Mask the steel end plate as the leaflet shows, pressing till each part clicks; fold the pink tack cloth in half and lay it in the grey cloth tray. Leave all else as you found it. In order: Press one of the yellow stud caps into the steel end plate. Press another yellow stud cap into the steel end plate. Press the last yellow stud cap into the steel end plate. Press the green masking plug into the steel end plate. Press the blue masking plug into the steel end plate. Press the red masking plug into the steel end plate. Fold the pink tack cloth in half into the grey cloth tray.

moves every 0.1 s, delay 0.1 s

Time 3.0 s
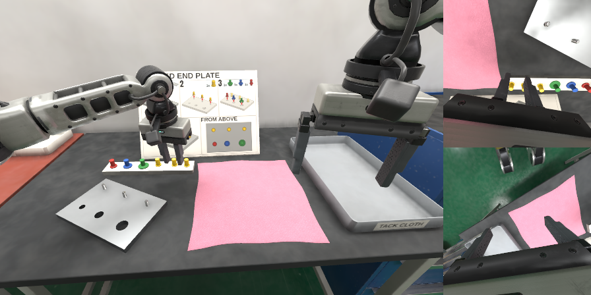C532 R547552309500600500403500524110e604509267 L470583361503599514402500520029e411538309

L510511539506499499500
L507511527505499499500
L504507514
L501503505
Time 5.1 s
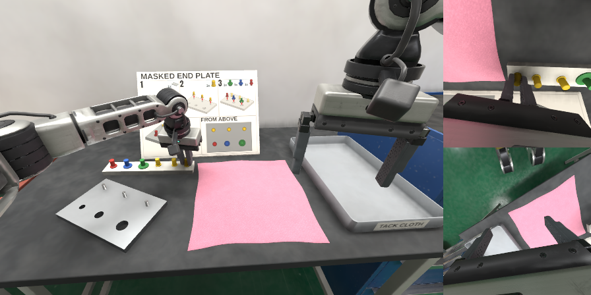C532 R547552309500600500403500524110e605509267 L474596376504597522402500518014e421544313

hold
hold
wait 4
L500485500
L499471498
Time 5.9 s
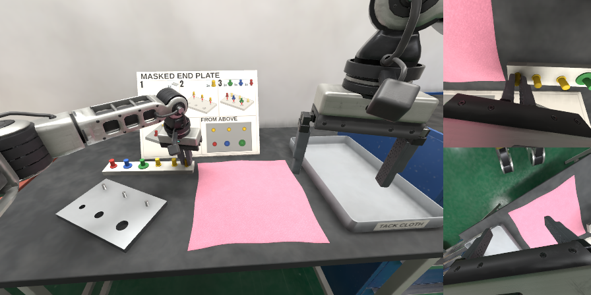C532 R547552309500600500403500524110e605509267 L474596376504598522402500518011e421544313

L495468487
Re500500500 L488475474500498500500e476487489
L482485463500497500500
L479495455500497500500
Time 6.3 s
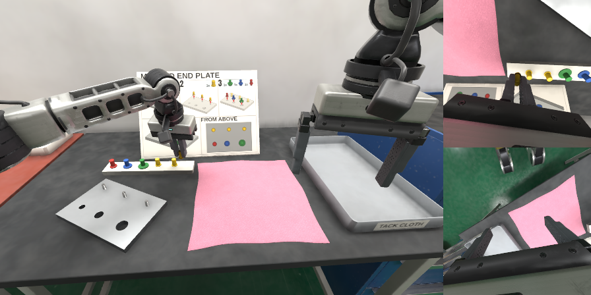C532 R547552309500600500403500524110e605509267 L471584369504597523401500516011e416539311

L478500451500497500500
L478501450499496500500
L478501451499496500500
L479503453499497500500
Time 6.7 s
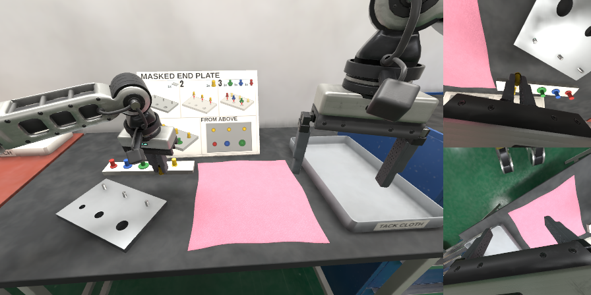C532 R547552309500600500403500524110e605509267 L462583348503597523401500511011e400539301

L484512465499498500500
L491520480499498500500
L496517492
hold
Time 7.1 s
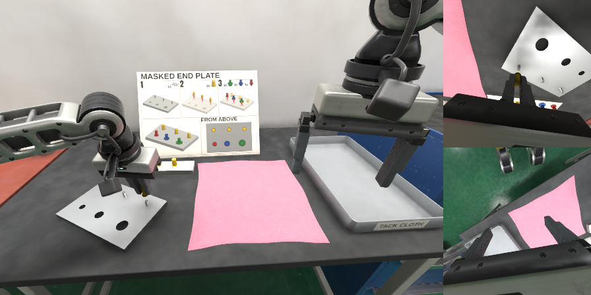C532 R547552309500600500403500524110e605509267 L456588335502597523400500508011e391540291

L500501499
hold
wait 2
L500503500
L499507500
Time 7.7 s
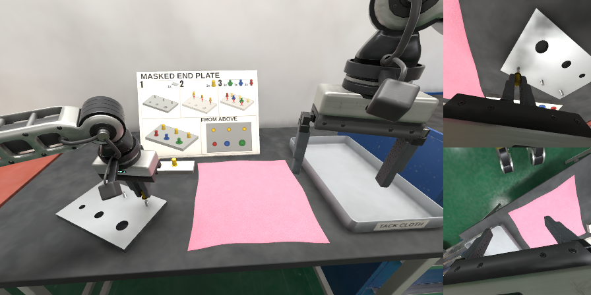C532 R547552309500600500403500524110e605509267 L456589335502597523400500508011e391541290

L499508500
L500508500
L500508500
L500509500
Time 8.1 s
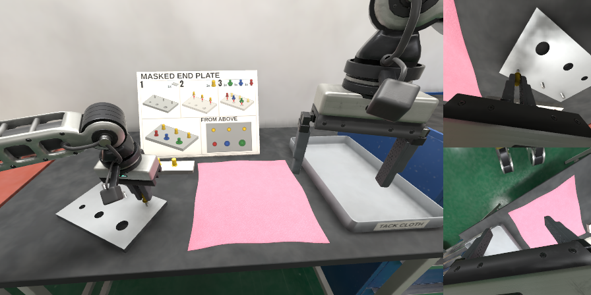C532 R547552309500600500403500524110e605509267 L456592335502597522400500508011e390541290

L500509500
L500509500
L500505500
L500502500500500500496
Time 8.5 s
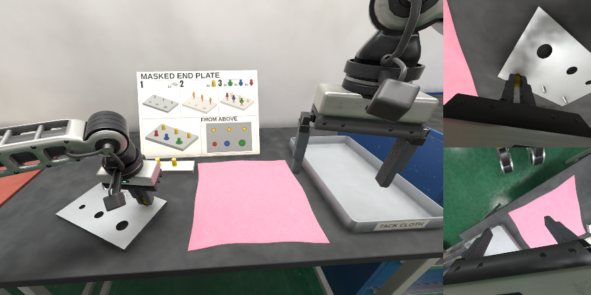C532 R547552309500600500403500524110e605509267 L456596335502597522400500508012e390542290

L500500500500500500509
L500499500500500500509
L500499500500500500509
L500500500500500500509
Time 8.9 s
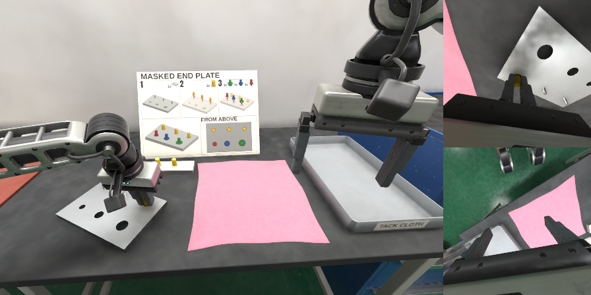C532 R547552309500600500403500524110e605509267 L456596335502597522400500508013e390543290

L500500500500500500509
L500500500500500500509
L500500500500500500509
hold
L500502500500500500507
L500506500
L500508500
L500508501
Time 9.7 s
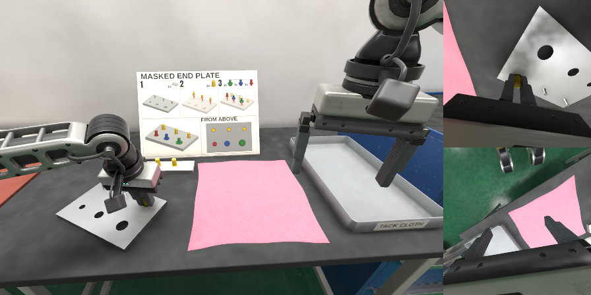C532 R547552309500600500403500524110e604509267 L456597335502597522400500508013e390543290

L500510501
L500513502
L500514502
hold
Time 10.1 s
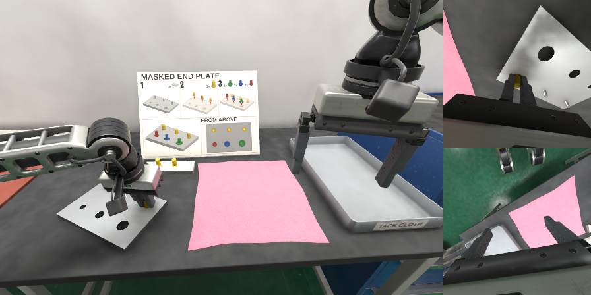C532 R547552309500600500403500524110e604509268 L456598336502597523400500508013e390543291

L500511501
L500504500
L500501500
hold
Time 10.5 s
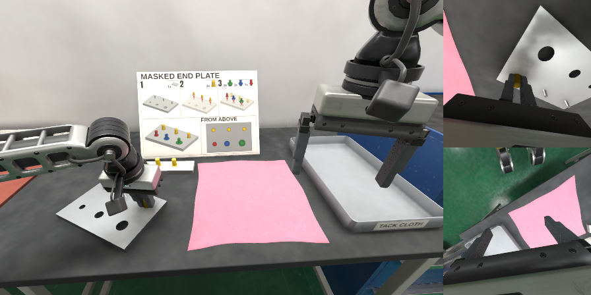C532 R547553309500600500403500524110e605509267 L456598335502597523400500508013e390543290

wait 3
L500499500
hold
L500498500
hold
hold
L500498500500500500514
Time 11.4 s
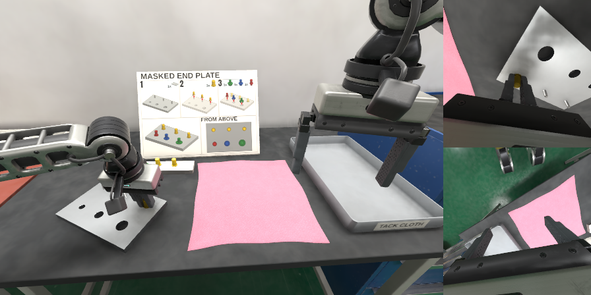C532 R547552309500600500403500524110e605509267 L456598335502597522400500508013e390543290

hold
hold
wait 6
L500501499
hold
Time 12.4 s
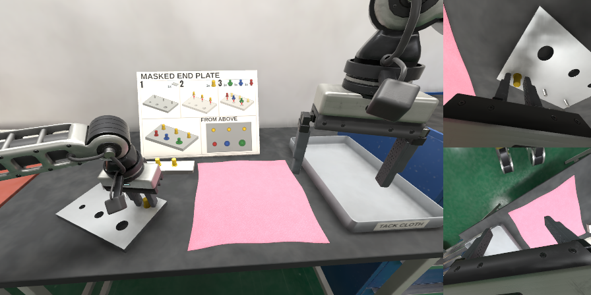C532 R547552309500600500403500524110e605509267 L456597335502597522400500508027e390543290

hold
hold
L500487500
L500475502e500490501
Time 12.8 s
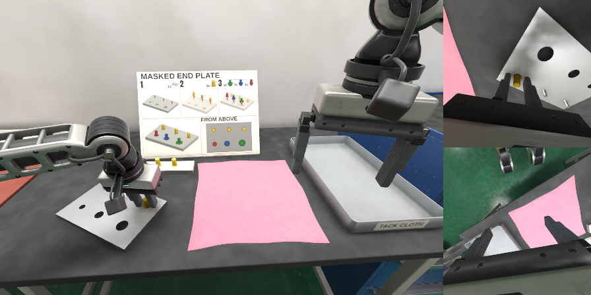C532 R547552309500600500403500524110e605509267 L456597335502598522400500508027e390543290

L502471512e504489507
L505476524500501500500e511492514
L508486536
L509494544500501500500
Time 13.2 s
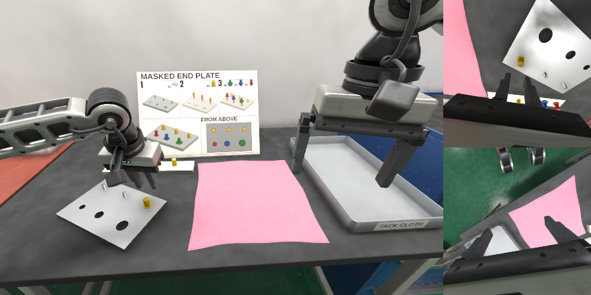C532 R547553309500600500403500524110e605509267 L457586342502597522400500509027e393540293

L510500548500501500500
L510501548501501500500
L510501548501502500500
L509501546
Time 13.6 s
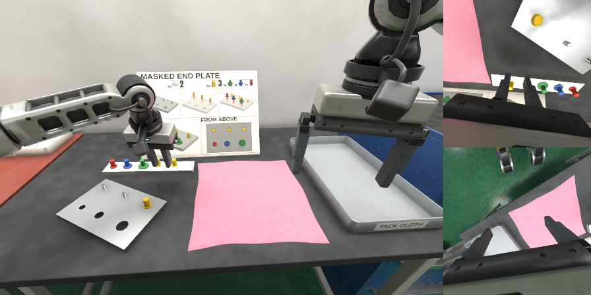C532 R547553309500600500403500524110e605509267 L461585362503598522401500510027e403540303

L508506537
L506510526501501500500
L502508513
L500503505
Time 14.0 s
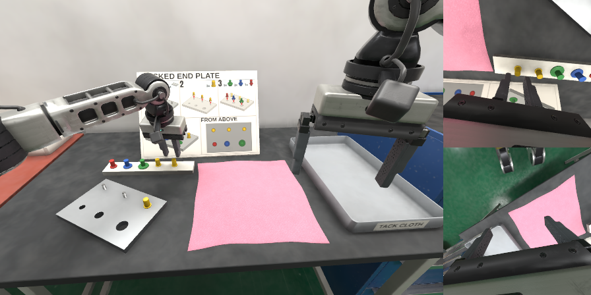C532 R547553309500600500403500524110e605509267 L464588376503598522401500512027e414541310

hold
hold
L501509500500500500497
L501517500500500500496
L500520500
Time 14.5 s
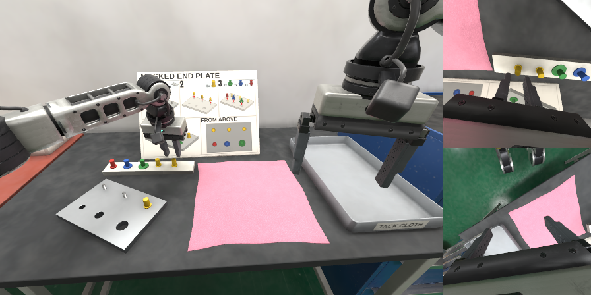C532 R547553309500600500403500524110e605509267 L464590377503597522401500512027e415541311

L500518500500500500497
L500511500
hold
hold
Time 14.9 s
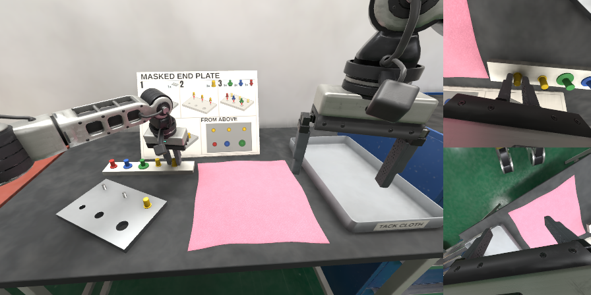C532 R547553309500600500403500524110e605509267 L464597377503597522401500512020e415544310

L500500500500500500497
hold
L500500500500500500497
hold
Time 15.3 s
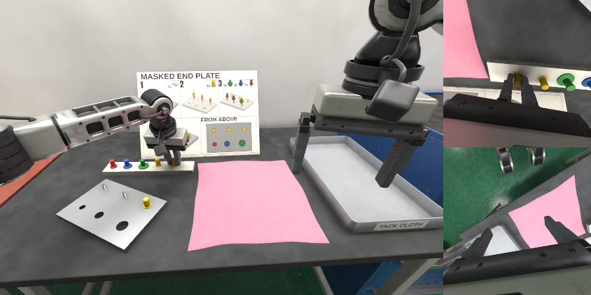C532 R547553309500600500403500524110e605509267 L464597377503597522401500512017e415544310

L500500500500500500497
hold
hold
hold
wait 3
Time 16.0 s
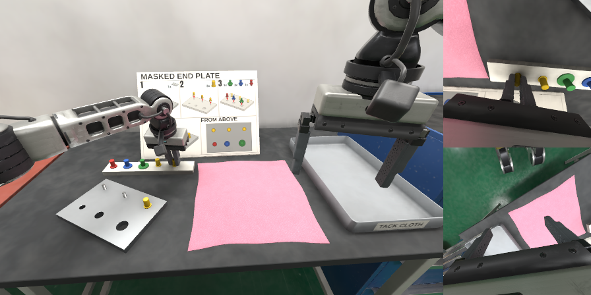C532 R547553309500600500403500524110e605509267 L464597377503597522401500512012e415544310

L500486500
L499472498
L493467490500498500500
L484473480500496500500
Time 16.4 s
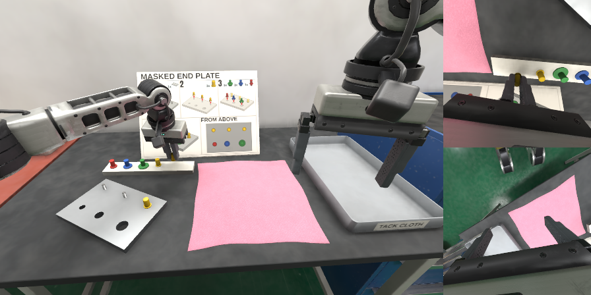C532 R547553309500600500403500524110e604509267 L464589376503597522401500512012e414542310

L476485469500494500500
Re500501500 L471495462500493500500e463495474
L469500459500492500500
L469501458499492500500
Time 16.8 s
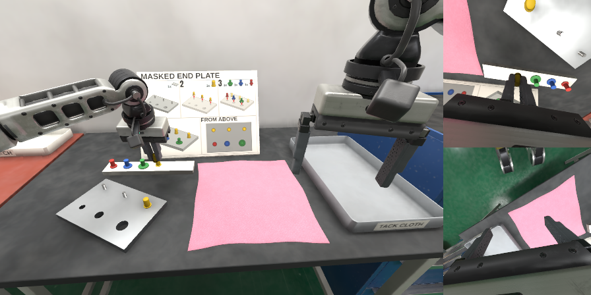C532 R547552309500600500403500524110e605509267 L453583362501597523400500503012e402539302

L469501458499492500500
L470503460499493500500
L478512471499495500500
L488520484499497500500
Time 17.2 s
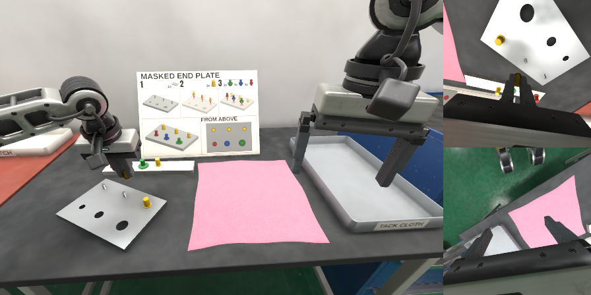C532 R547552309500600500403500524110e605509267 L441584345499597523400500492012e388539287

L496516494
L499506498
hold
hold
L499505501
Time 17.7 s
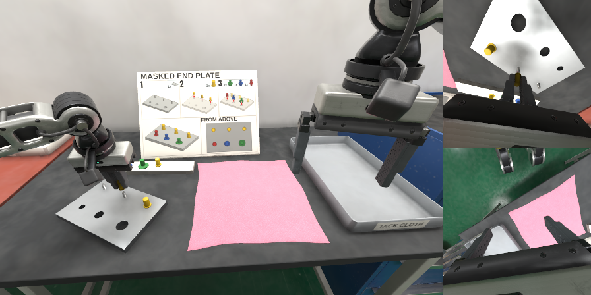C532 R547552309500600500403500524110e605509267 L439589342498597523400500490012e385540283

L498509501
L499509501
L500508501
L500508500
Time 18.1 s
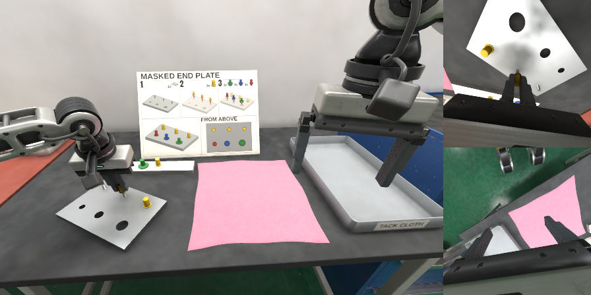C532 R547552309500600500403500524110e605509267 L438592342498597522400500490012e385541283

L500509500
L500509500
L500507500
L500504500500500500496
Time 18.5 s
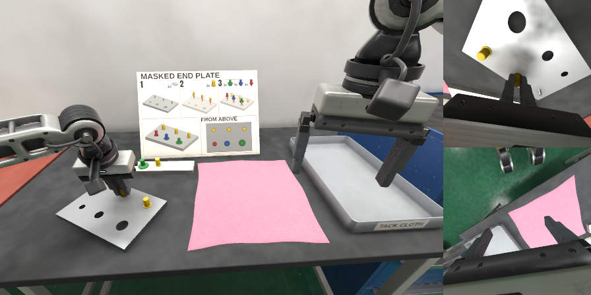C532 R547552309500600500403500524110e605509267 L439596343498597522400500490013e385541283

L500502500500500500509
hold
hold
L500499500500500500509
L500499500500500500509
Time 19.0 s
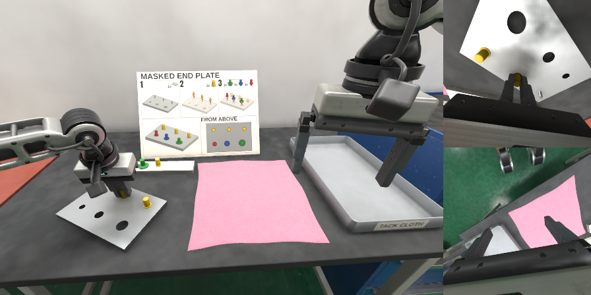C532 R547552309500600500403500524110e605509267 L439597343498597522400500490013e385542283

L500500500500500500509
L500500500500500500509
hold
L500501500500500500507
L500504500
L500507500
L500510500
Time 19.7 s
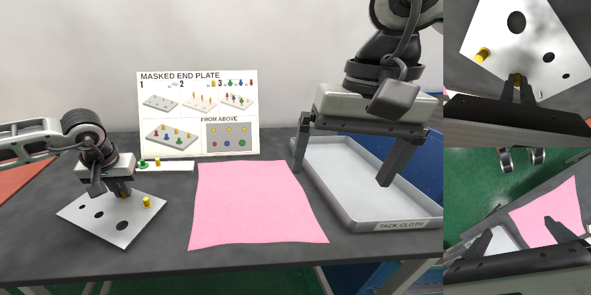C532 R547552309500600500403500524110e604509267 L439597343498597522400500490014e385542283

L500513501
L499514501
L499517501
hold
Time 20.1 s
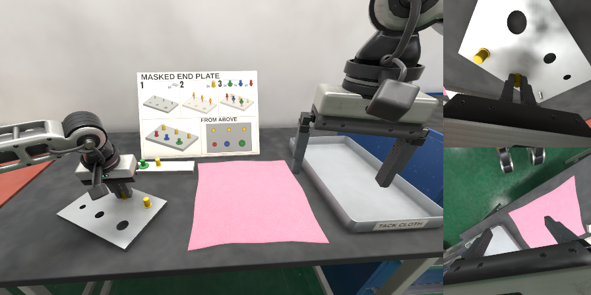C532 R547552309500600500403500524110e604509268 L438598343498597523400500490014e385542283

L499516501
L499510500
L499505500
L500503500
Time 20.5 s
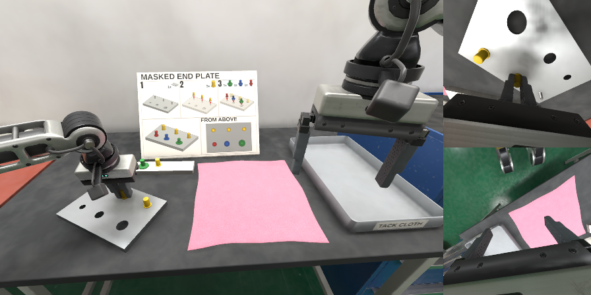C532 R547552309500600500403500524110e604509267 L438598343498597523400501490014e385542283

hold
L500503500
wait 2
L500501500
L500499500
hold
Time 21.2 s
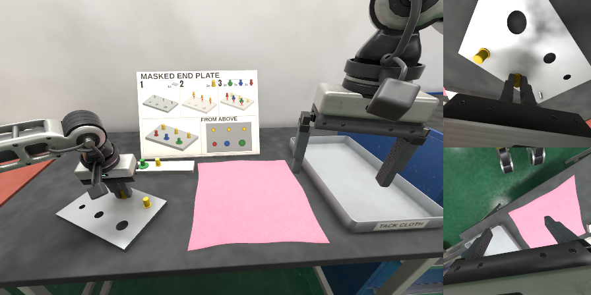C532 R547552309500600500403500524110e604509267 L439598343498597522400500490014e385542283

hold
L500499500501500500513
hold
hold
hold
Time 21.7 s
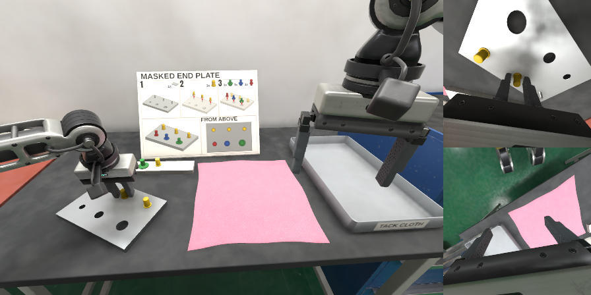C532 R547552309500600500403500524110e604509267 L439597343498597523400500490027e385542283

hold
hold
L500486500
L501472502
L505470515500499501500
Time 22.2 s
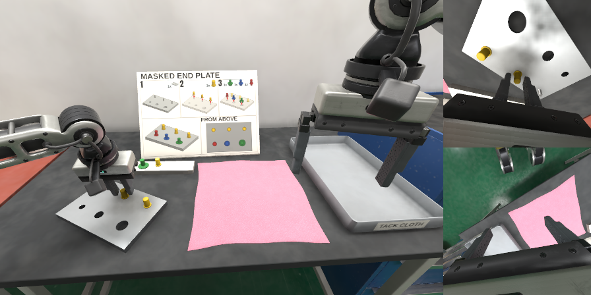C532 R547552309500600500403500524110e605509267 L439593343498597523400500490027e385541282

Re500500500 L510478529499498501500e518493526
L515489541499498500500
L517496547500498500500
L518500549500497500500
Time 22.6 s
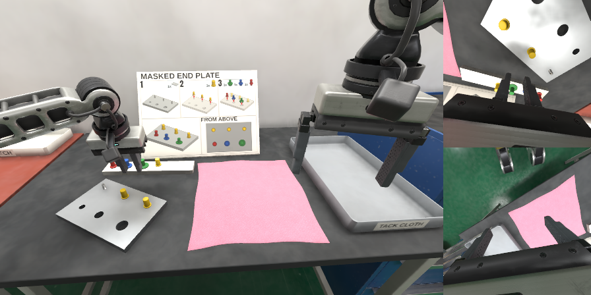C532 R547552309500600500403500524110e604509267 L443585356497598522401500488027e392539292

L517502548
L514506539501498500500
L510510528
L505508515
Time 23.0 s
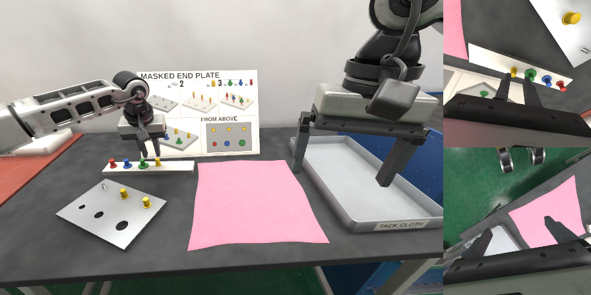C532 R547552309500600500403500524110e604509267 L450587374496598521401500484027e406539305

hold
hold
hold
L500509500500500500497
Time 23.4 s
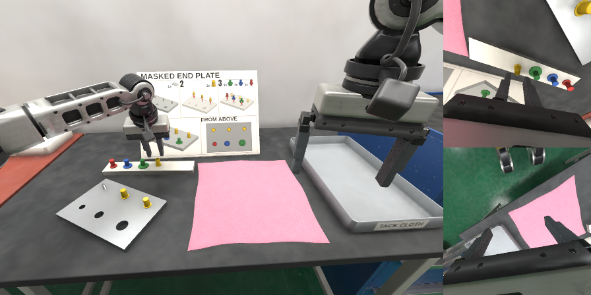C532 R547552309500600500403500524110e604509267 L451588377496597522401500484027e409540307

L501516499500500500496
L501520499
L500518500500500500497
L500511500
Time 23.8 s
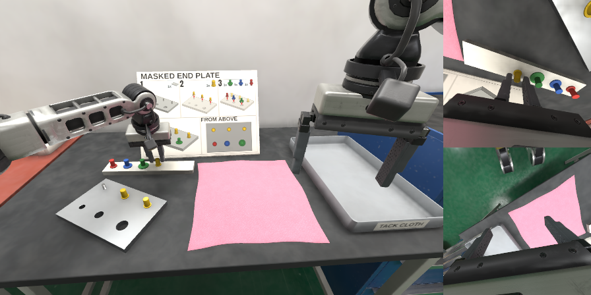C532 R547552309500600500403500524110e604509267 L451595376496598522401500484020e409542307

hold
L500500500
L500500500500500500497
hold
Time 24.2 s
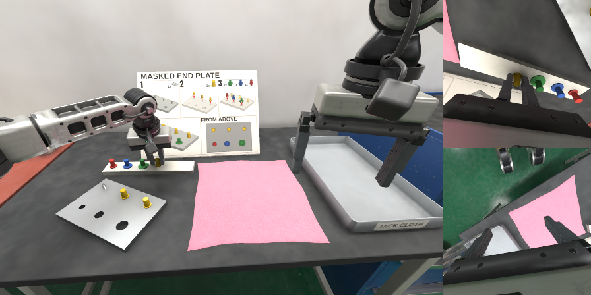C532 R547552309500600500403500524110e604509267 L451597377496597522401500484017e409543307

L500500500500500500497
hold
hold
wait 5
L500500500500500500505
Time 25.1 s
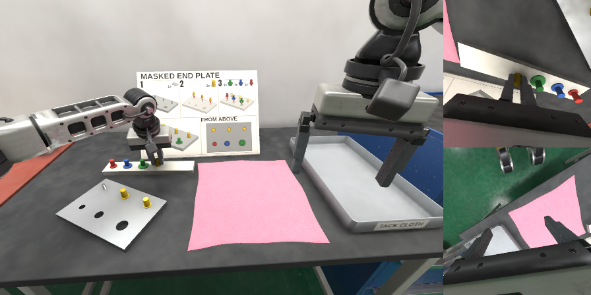C532 R547552309500600500403500524110e605509267 L451597377496597522401500484014e409543307

hold
hold
hold
L500500500500500500497
L500500500500500500496
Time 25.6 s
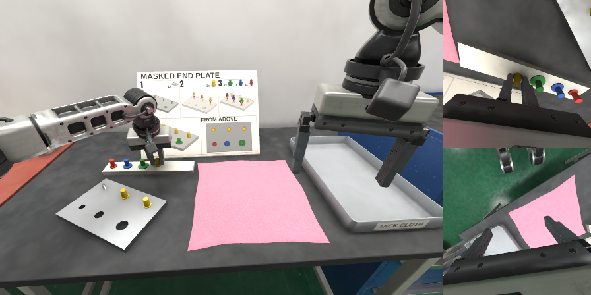C532 R547552309500600500403500524110e605509267 L451597377496597522401500484018e409543307

hold
L500500500500500500497
hold
hold
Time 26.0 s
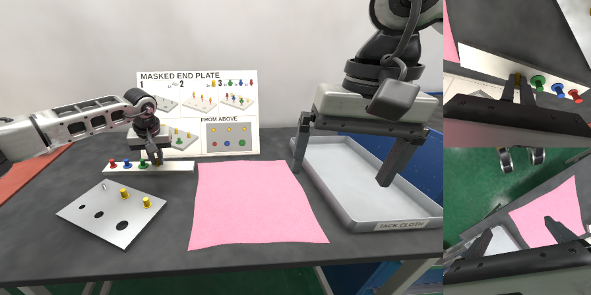C532 R547552309500600500403500524110e605509267 L451596377496597522401500484012e409543307

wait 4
L500487500
L499474499
L492468493500499500500
L484472485500498500500
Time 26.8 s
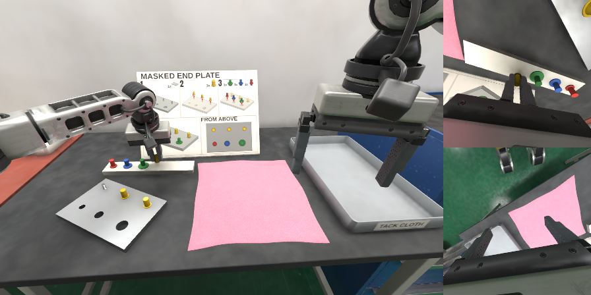C532 R547552309500600500403500524110e604509267 L451591376496597522401500484012e409541307

L474483476500498500500
L466494470500497500500
L463500467500496500500
L463501466499497500500
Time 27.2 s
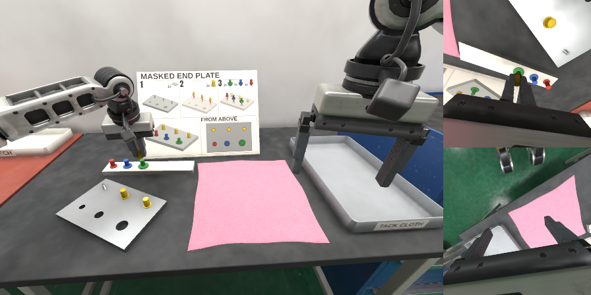C532 R547552309500600500403500524110e605509267 L440583367495597522402500481012e398539299

L464500467499497500500
L466502469499497500500
L475512477
L487520488500499500500
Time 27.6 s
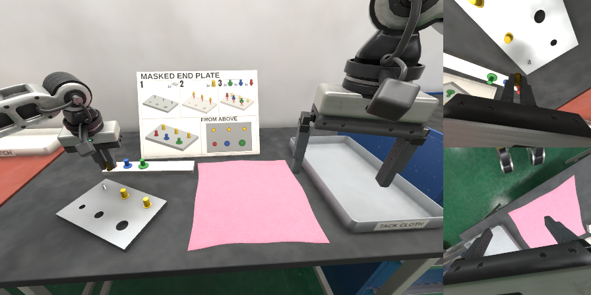C532 R547552309500600500403500524110e605509267 L425584353494597522403500476012e386539283

L495515496500499500500
hold
L500500500
hold
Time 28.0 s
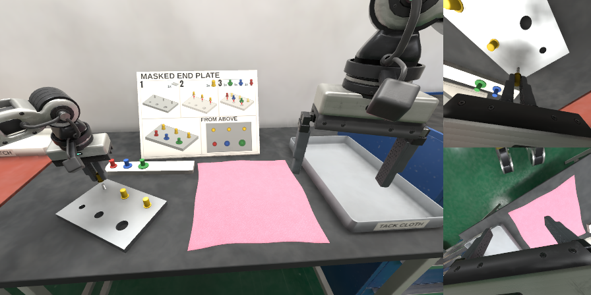C532 R547552309500600500403500524110e605509267 L421589350494597522403500475012e383540279

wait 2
L500504500
L499508501
L499509500
L500508500
